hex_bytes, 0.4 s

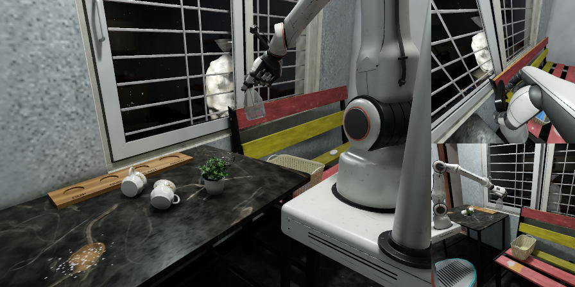R 132 114 1192, -60 75 27, 43 1 90, 31, tips 21 31 176, 22 103 178, 9 64 89, -15 61 80, -31 59 72. Base. Camera 716, -2 29 96, 100 6 0

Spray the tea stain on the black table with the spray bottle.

6E5CAB82B66C8B989EE21800800800800800800800800800800800800800800800800800800
